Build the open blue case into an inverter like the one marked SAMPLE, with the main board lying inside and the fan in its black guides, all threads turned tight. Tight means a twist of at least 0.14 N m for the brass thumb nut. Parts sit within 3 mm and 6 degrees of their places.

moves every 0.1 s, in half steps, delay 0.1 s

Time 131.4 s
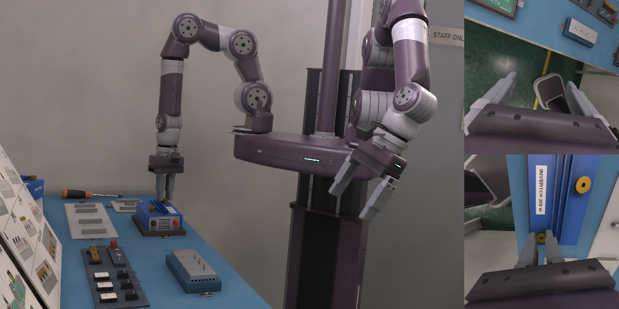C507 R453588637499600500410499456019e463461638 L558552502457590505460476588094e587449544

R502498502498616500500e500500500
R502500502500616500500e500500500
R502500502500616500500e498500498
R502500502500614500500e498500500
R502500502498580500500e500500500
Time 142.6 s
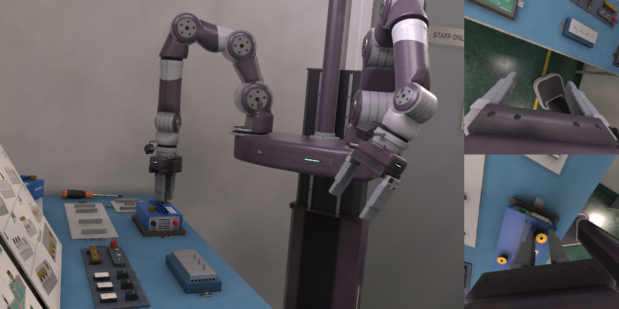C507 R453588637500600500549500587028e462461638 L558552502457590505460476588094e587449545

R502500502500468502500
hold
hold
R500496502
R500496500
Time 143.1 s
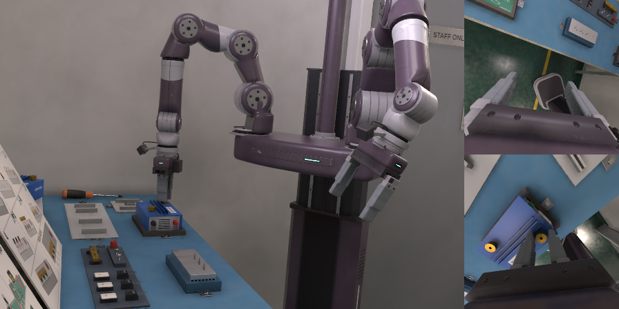C507 R453588637499600500525500597028e463461638 L558552502457590505460476588094e587449545

hold
R502498502500500500483
hold
hold
hold
R502498502500508500500
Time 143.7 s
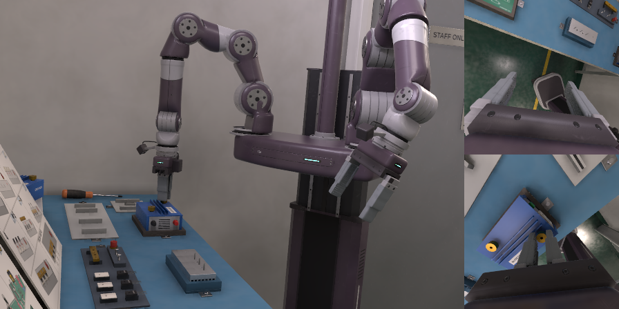C507 R453587637499600500525500597019e463461638 L558552502457590505460475588094e587449545

R502498502500550500500
R502498502500594500500
R502498502498612500500
R502498502498616500500
R502498502500618500500
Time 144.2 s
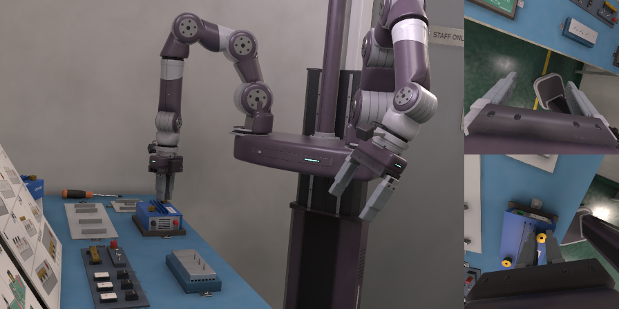C507 R453587637499600500575501566019e463460638 L558552502457590505460476588094e587449545

R502498502500616498500
R500498500498614500500
R500498500498616500500
R500498502500616500500
R500500502500616500500
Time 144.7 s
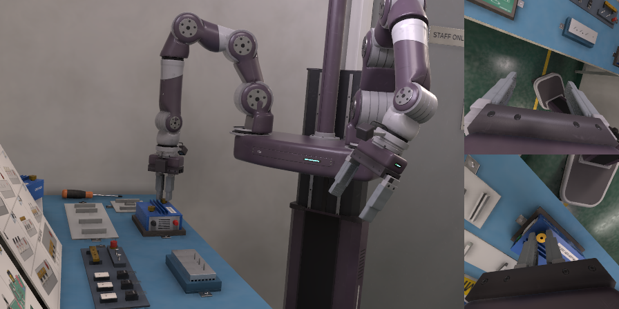C507 R453587637499600500592501461019e463460638 L558552502457590505460476588094e587449545

R500500502498616500500
R500498502498616500500e486498497
R500500502500616500500
R500500502500616500500
R500500502498616500500
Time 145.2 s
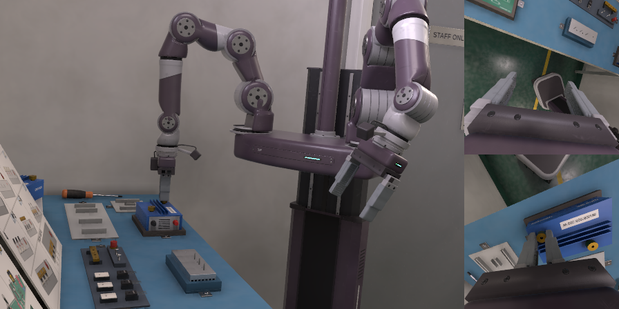C507 R453588637500600500505500400019e461460637 L558552502457590505460476588094e587449544

R500500502498614502500
R500498502500616502500
R500498502500616500500
R500500502498616500500
R500500502498618500500
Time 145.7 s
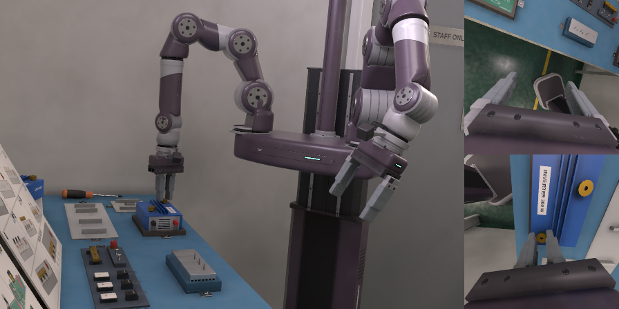C507 R453588636500600500413500452020e462461638 L558552502457590505460475588094e587449544

R500498502498616500500
R500498502500616500500
R500498502500618500500
R500498500500610500500
R500498500500566500500
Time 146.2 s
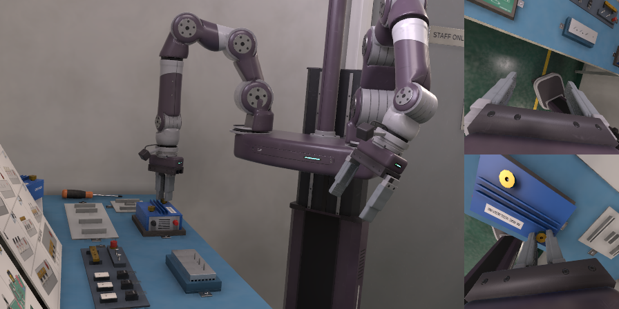C507 R453588637500600500419500558019e462461638 L558552502457590505460476588094e587449544

R500500502500522502500
hold
R502498502500500500500
hold
hold
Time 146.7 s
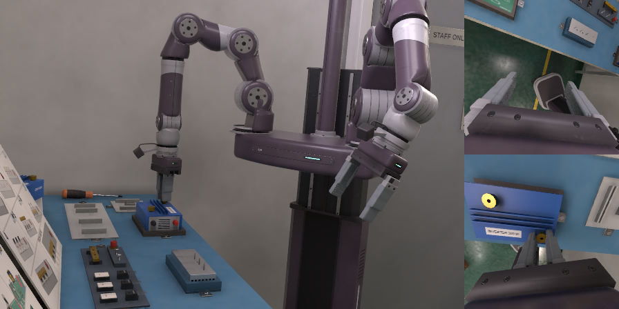C507 R453588636499600500440500580020e463461638 L558552502457590505460475588094e587449544

R502498502500524500500
R502498502500546500500
R502498502500534500500
hold
hold
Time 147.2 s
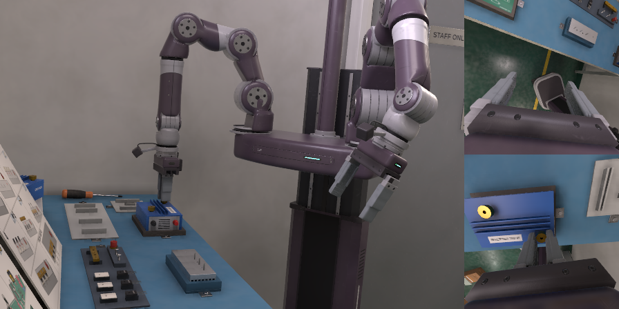C507 R453588637500600500458500591020e463461638 L558552502457590505460476588094e587449544

R500500502500526500500
R500500502500548500500
R500498502500534500500
hold
hold
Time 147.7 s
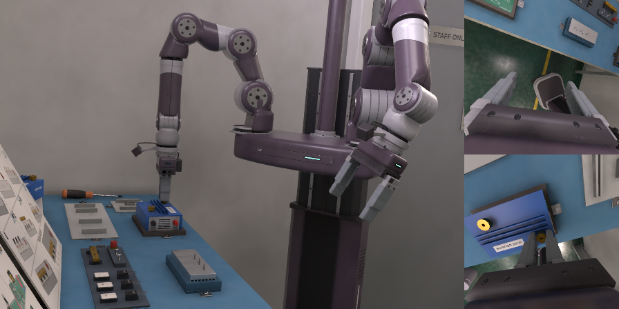C507 R453588637500600500480500598019e462461638 L558552502457590505460476588094e587449544

hold
R502498502500506502500
R502498502500510502500
R502498502500508500500
hold
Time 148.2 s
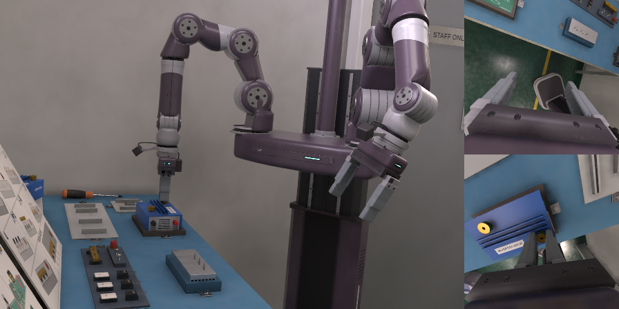C507 R453588637499600500485500599019e463461638 L558552502457590505460476588094e587449544

hold
hold
R500498502500504500500
R500498502500510500500
hold
hold
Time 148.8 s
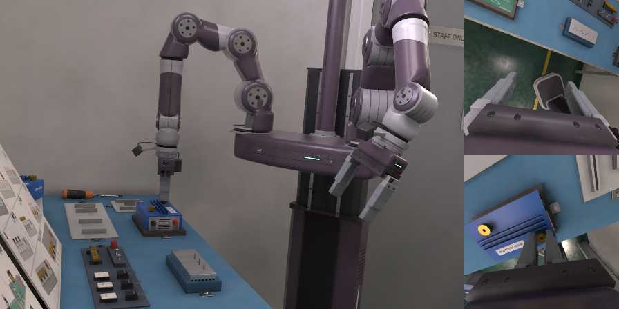C507 R453588637500600500489500599019e462461638 L558552502457590505460476588094e587449544

R502498502500508500500
R502498502500512500500
R502498502500508500500
hold
hold
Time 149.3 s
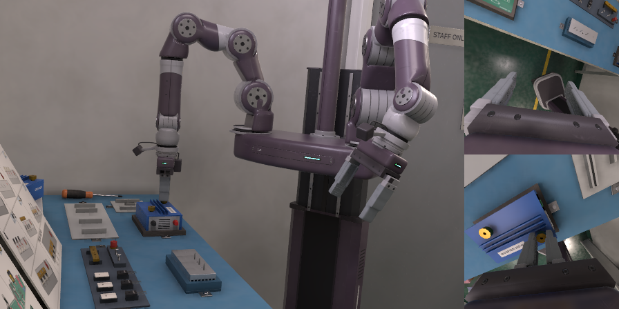C507 R453588637500600500495500600019e462461638 L558552502457590505460476588094e587449544

R500498502498502500510
R500498502498502500509
hold
R502500502
R502490502500498502500
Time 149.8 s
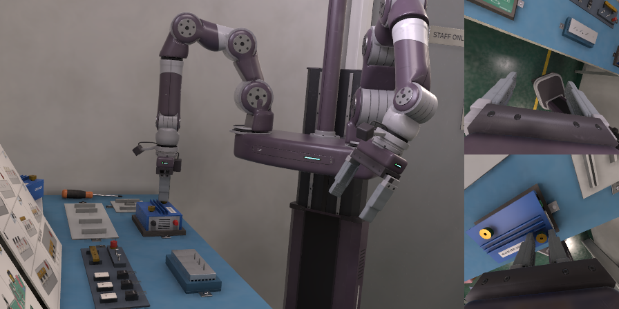C507 R452588637500600499496501600028e462461638 L558552502457590505460476588094e587449544

R502472502498494504500
R500456502493484511532
R496450504486466521500
R497450508481454530500
R497452510479446534500
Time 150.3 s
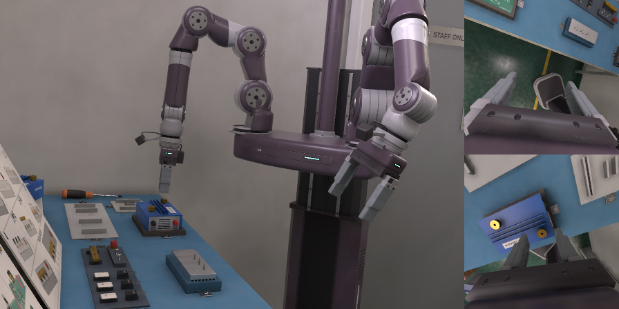C507 R452579637491599493482505598060e473454642 L557552502457590505460476588094e587449544

R493452511478440538500
R487452511476438541500
R481450514476438541500
R480452518477444536500
R482458520481454530500
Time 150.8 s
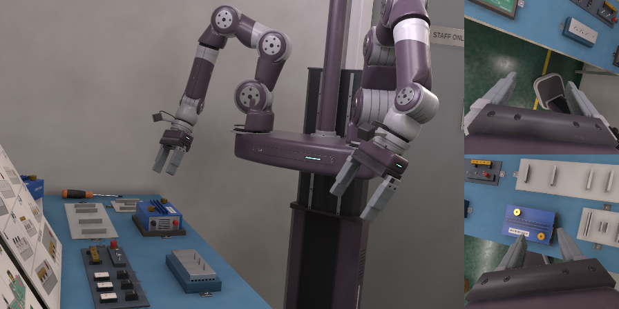C507 R450566640469587461430507571060e492451654 L558552502456590505460475588094e587449544

R486474518488470519500
R489490513493484511500
R495498507
hold
hold
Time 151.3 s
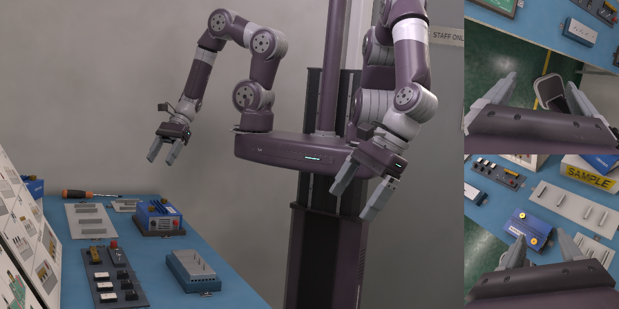C507 R447560644468577444414500550060e490453662 L558552502457590505460476588094e587449544

hold
hold
hold
hold
hold
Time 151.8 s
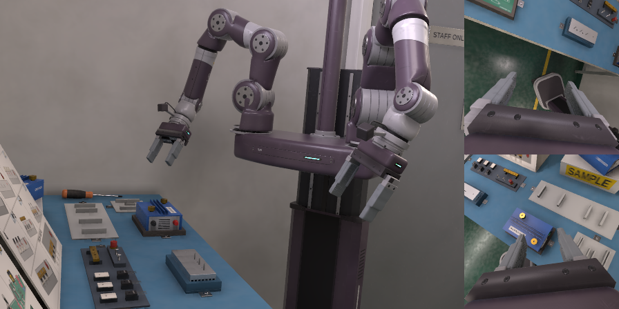C507 R447560644468577445414500551060e490453662 L558552502457590505460476588094e587449544

hold
hold
hold
hold
hold
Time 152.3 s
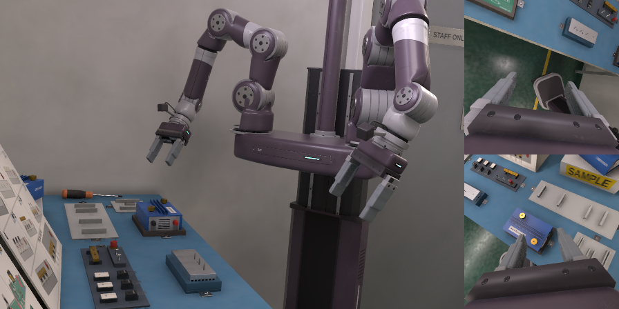C507 R447560644468577445414500551060e490453662 L558552502457590505460476588094e587449544

done
